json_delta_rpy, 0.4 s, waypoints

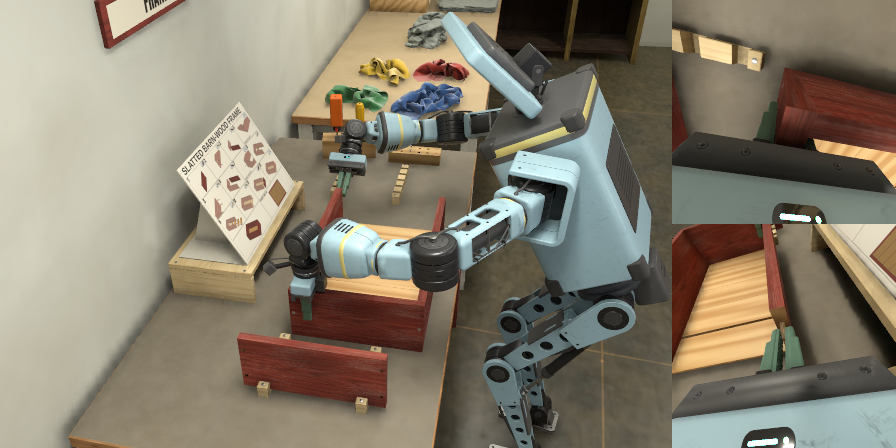R 629 44 112, -13 85 -51, 99 16 1, 6. L 511 529 73, 0 0 -100, 17 -99 0, 19. Base. Camera -59 1610 1117, 35 -76 -55, -92 -39 -3

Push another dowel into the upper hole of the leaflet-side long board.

{"right": {"position": {"x": -1.2, "y": 5.2, "z": 1.4}, "rotation": {"roll": 0.1, "pitch": 0.0, "yaw": 0.0}, "grip": 0.00}, "left": {"position": {"x": 0.0, "y": 0.1, "z": 0.3}, "rotation": {"roll": -0.1, "pitch": 0.0, "yaw": 0.0}, "grip": 0.00}, "base": {"forward": 0.0, "left": -0.1, "turn_left": 0.0}}
